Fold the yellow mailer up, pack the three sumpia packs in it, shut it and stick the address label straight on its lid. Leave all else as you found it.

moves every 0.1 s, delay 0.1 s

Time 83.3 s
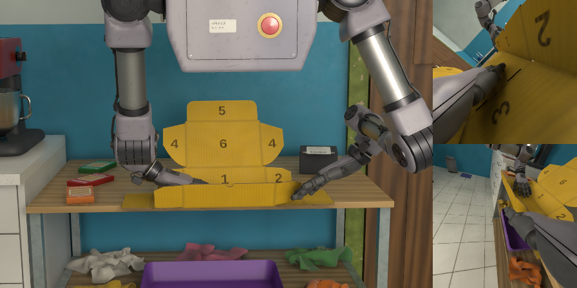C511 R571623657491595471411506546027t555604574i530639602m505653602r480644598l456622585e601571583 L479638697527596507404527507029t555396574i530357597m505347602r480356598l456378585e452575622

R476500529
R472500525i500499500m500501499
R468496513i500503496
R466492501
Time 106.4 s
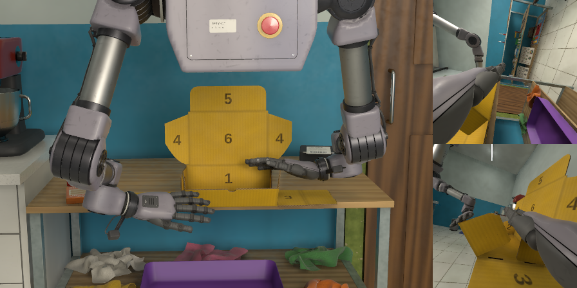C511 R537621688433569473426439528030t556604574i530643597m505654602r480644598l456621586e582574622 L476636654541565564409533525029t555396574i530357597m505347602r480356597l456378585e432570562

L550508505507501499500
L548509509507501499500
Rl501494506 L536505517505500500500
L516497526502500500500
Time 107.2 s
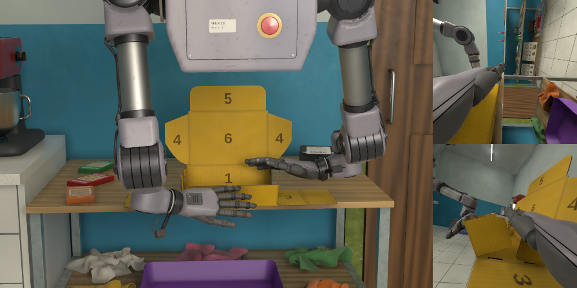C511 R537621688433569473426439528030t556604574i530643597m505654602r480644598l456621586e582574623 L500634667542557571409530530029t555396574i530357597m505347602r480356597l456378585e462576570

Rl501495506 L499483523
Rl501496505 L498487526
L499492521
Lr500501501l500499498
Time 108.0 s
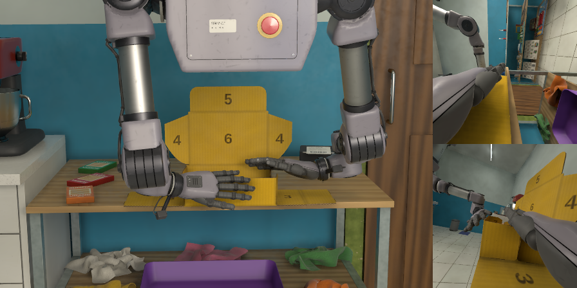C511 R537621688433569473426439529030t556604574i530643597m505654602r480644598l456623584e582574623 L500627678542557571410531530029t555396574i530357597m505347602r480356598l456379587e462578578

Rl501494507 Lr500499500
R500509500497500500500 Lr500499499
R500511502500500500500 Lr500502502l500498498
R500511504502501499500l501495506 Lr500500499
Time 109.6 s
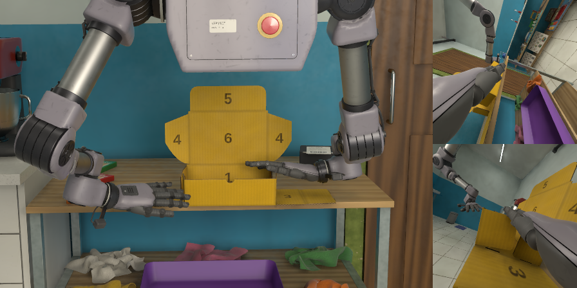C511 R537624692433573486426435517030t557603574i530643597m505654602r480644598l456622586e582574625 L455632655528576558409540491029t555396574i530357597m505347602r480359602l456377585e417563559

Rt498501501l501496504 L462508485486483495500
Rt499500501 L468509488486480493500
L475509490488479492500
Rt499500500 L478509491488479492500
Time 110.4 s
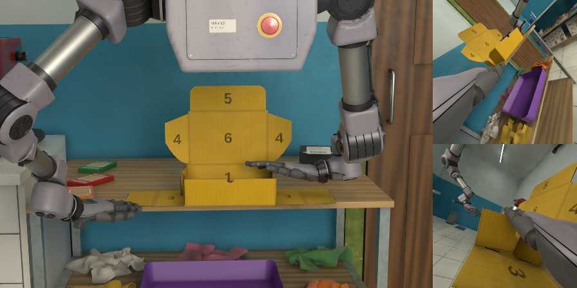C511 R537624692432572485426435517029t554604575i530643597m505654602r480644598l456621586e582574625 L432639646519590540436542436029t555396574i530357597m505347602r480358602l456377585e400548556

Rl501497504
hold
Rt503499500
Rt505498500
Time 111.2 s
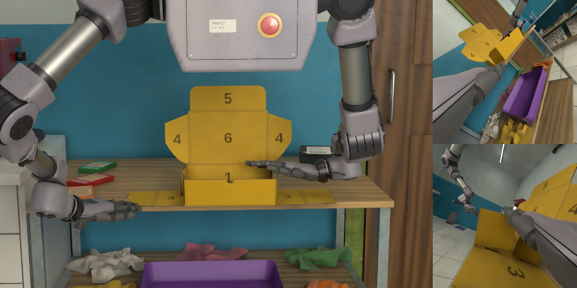C511 R538624692432572486426435517031t558603574i530643597m505654602r480644598l456623585e582574625 L432639646519590540436542436029t555396574i530357597m505347602r480358602l456377585e400548556

hold
Rt499500501l501496504 L500493505498500501500
L499480515495501503500
Rt498501500l501496504 L498473525493502504500
R499506498t498501500 L497478533492502505500
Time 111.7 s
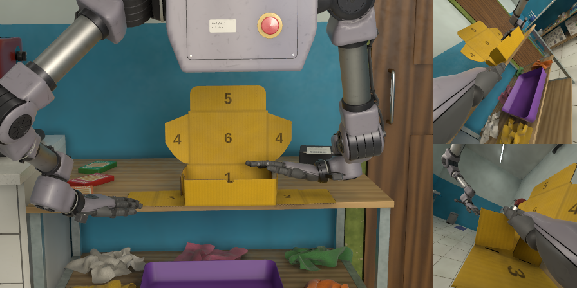C511 R538624692432572485426435517030t557603575i530643597m505654602r480644598l456621586e582574625 L432635649518591537434539435029t555396574i530357597m505347602r480358602l456377585e399547556

Rt498501500l501496504 L498486536491501507500
Rt498501500 L498488541490501508500
Rl501496505 L496487547488501509500
L494486552487502509500
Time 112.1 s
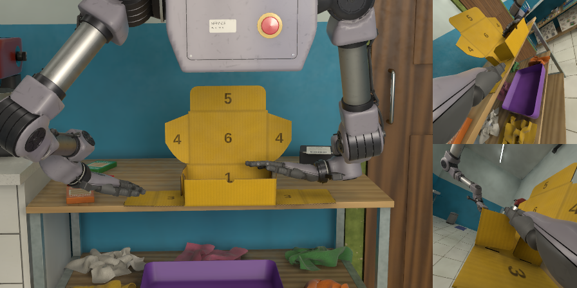C511 R537624692432572485426435517029t554604574i530643597m505654602r480644598l456621586e582574625 L431628664510597524430524433029t555396574i530357597m505347602r480358602l456377585e405557563

L495486552486502509500
Rl501497503 L496486552486502509500
Rl501498503 L497486551486503509500
Rt501499500 L497492545488503508500
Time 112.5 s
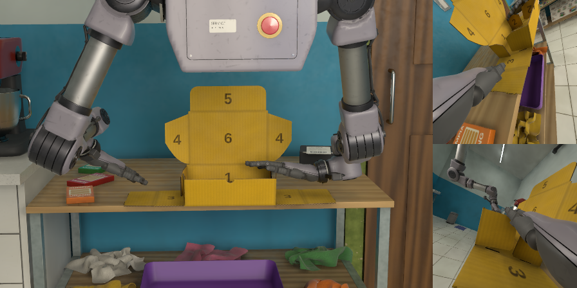C511 R537624692432572486426435517029t554605574i530643597m505654602r480644598l456621586e582574625 L429622686497600503426500433029t555396574i530357597m505347602r480358601l456377585e417571590

L498504533491502506500
L499515518495501504500
L500521506
Rt502499501 L500518498500500501500
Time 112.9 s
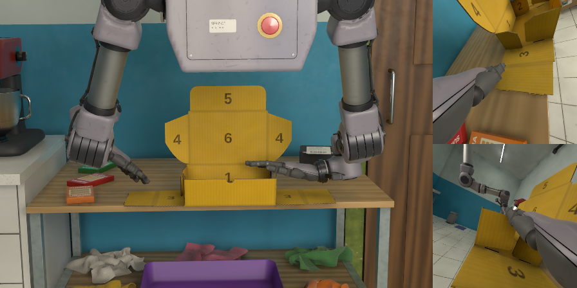C511 R537624692432572486426434517029t554604574i530643597m505654602r480644598l455623584e582574625 L428623701488599489425484436029t555396574i530357597m505347602r480358601l456377585e429574614

Rt503499501 L500510492
R500506496l501495505 L500502489
R500506493t501500500 L499501487
R500506492 L499501487
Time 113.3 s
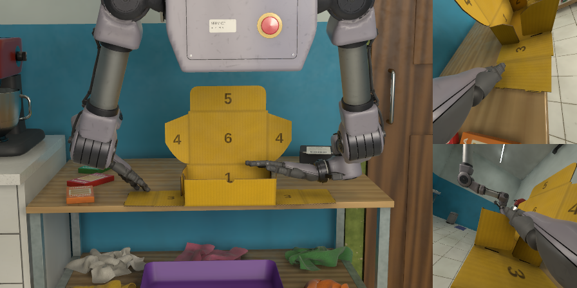C511 R537624692432572486426434517030t556603575i530643597m505654602r480644598l455623584e582574625 L428627700488599489425484436030t555396574i530357597m505345600r480358601l456377585e430574612

R500506491 L500501488
R500506491t502499500 L500501490m500502503
Rl500499502 L500501493m500503503
L500491496
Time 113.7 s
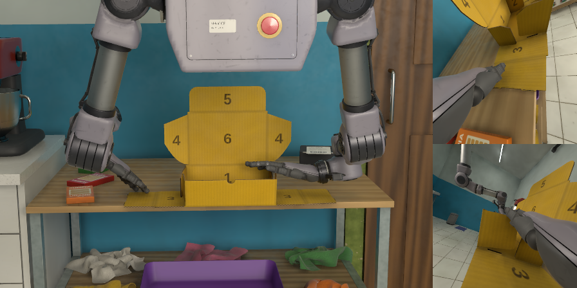C511 R537624690432572484426435518029t554604575i530643597m505654602r480644598l456621587e582574623 L428627695488599490425484436030t555396574i530357597m505345600r480358601l456377585e429575608

Rl501498502 L500472496m500503503
Rt503499500 L499471486503500498500
Rl501497503 L500490469508499495500m500499499
L502510455512498492500
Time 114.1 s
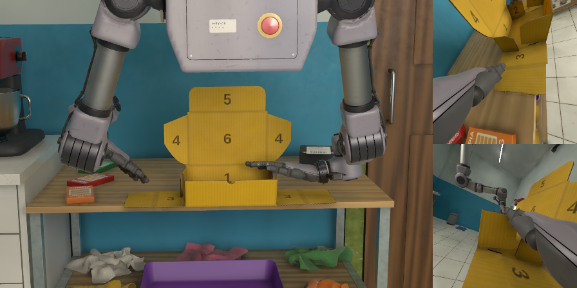C511 R538624690433572484426435519029t555604574i530643597m505654602r480644598l456622586e582574623 L428619694488599491425485436029t555396574i530357597m505348603r480358601l456377585e424574603

Rl501498503 L504519451513497491500
Rt503499500 L503522452514497491500m500499499
Rl501498503 L503523453514498490500
Rt503499500 L502524453514498490500
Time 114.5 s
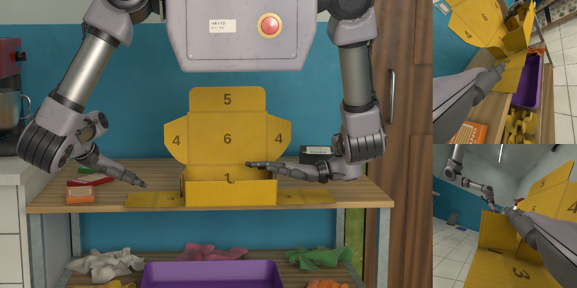C511 R537624690432572484426435519029t555604574i530643597m505654602r480644598l456622585e582574623 L429623677499600508426504432029t555396574i530357597m505347602r480358601l456377585e411566575

Rt504498500 L502524453514498491500
L502521457512497492500
Rt501499500 L501518464510497493500
Rt502499500 L501515472508499494500
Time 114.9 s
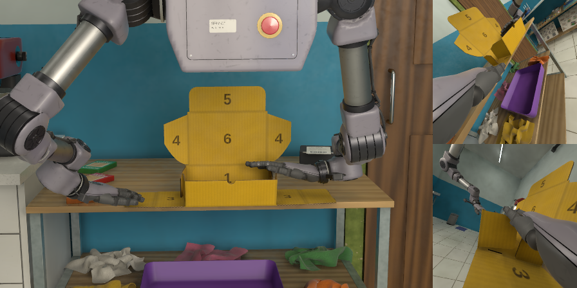C511 R537624690432572484426435519030t558603574i530643597m505654602r480644598l456623585e582574623 L431634655513594530432531434030t555396574i530357597m505346602r480358601l456377585e403553558

Rt501500500 L501512476507499495500
Rt500500501 L500506485
L500501495501500499500
Rt502499500
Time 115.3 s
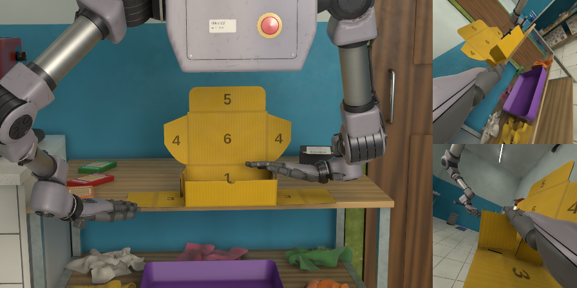C511 R537624690432572484426435519030t557604574i530643597m505654602r480644598l456623585e582574623 L431639646518590540436542436030t555396574i530357597m505346602r480358601l456377585e399548556

hold
Rt502499500
Rt501499500 Lr500501500
L500500498
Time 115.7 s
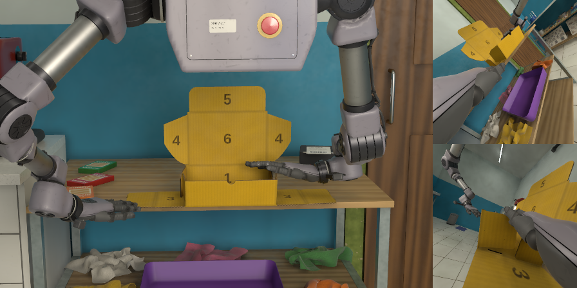C511 R537624690432572484426435519030t556604574i530643597m505654602r480644598l456623585e582574623 L432638647519590540436542436030t555396574i530357597m505346602r480358601l456377585e399548556

Lr500497496
Rt504498501l501496504
Rt505498501
hold
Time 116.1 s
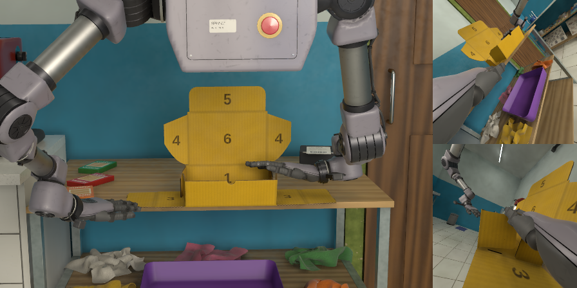C511 R537624690432572484426435519029t555604574i530643597m505654602r480644598l456622585e582574623 L432638647519590540436542436030t555396574i530357597m505346602r480359603l456377585e399548556

Rt501499500
R499508498500500500500l501497503 L501508499
R497509502503500500500 L502520502500499500500
R497511504504501499500t502499501 L503523510
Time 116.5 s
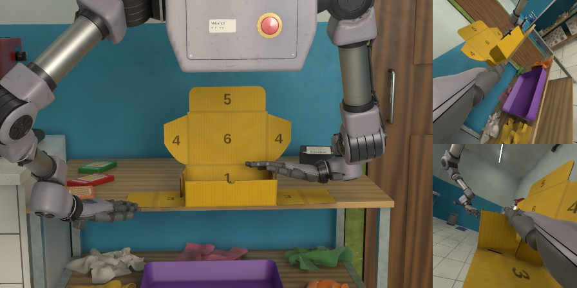C511 R537624690432572484426435518029t554604574i530643597m505654602r480644598l456620587e582574623 L432640646519590540436542436030t555396574i530357597m505346602r480359602l456377585e400549556

R496512505504501499500t503499501 L502517518500499500500
R495513505504500500500t504499501 L499509524500499500500
R495514504504500500500t503499500l501498503 L498503526
R497513501502500499500t506498500 L499489521499502499500
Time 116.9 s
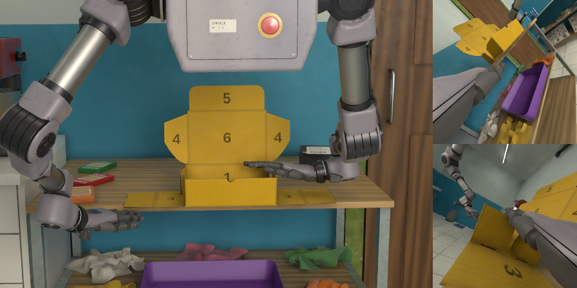C511 R536625695432573491427433512028t552605575i530643597m505654602r480644598l456621585e580573627 L433647654518590541437542435030t555396574i530357597m505346602r480359602l456377585e409559561

Rt504498500l501497504 L500471512497506496500
Rt505498500l501497504 L494469513496509496500
Rt505498500 L487480525496512497500
Rt509497500 L483493534497512498500
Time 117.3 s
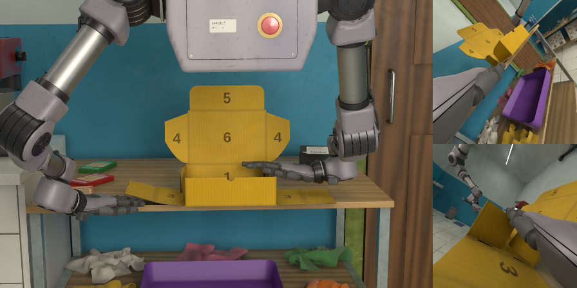C511 R535626697432573494426433509028t550606575i530643597m505654602r480644598l455624583e579573629 L432638662525590536433543439029t555396574i530357597m505347602r480359602l456377585e404558566

Rt510496500l501497505 L480499537498513498500
R501510494497501500500t510496500r500501500 L484494533499512499500
Rl502495507 L493483527499511500500
Rt508497500l502492511 L504474518500509502500
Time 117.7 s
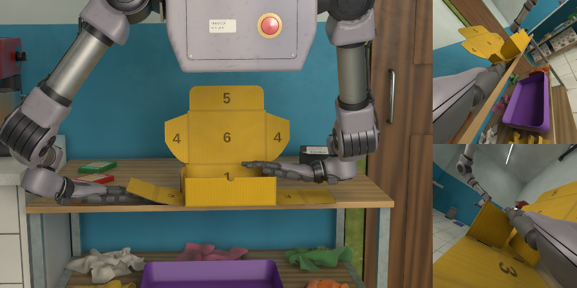C511 R535625697432573494427433509029t555604574i530643597m505654602r480645598l455626580e579573628 L425635678533590528424543451029t555396574i530357597m505347602r480359602l456377585e403562586

Rr500500499l502491511 L513467510501507505500i500499499m500499499
Rr500499500 L521465505503505507500i500500499
Rt506497500l502491510 L526466504506503509500i500499499
Rt505498500l503490510 L521475503505501508500i500500499
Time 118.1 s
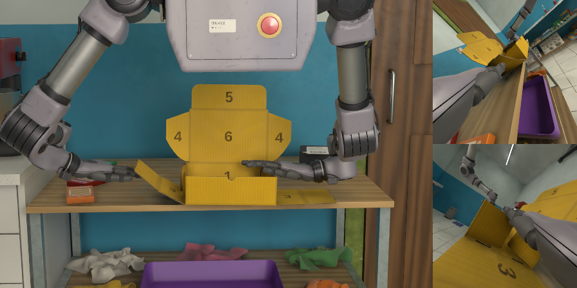C511 R535625697432573495427432508030t557603574i530643597m505654602r480645597l455624583e580573628 L428624684531592525417539460029t555396574i530357597m505347602r480359602l456377585e401561589

Rl502493507 L511489500m500498498
Rt504498500 L502499498501500500500i500501500
R501514493l502494505 L499501498
Rt504498500l502494505 Lm500498497
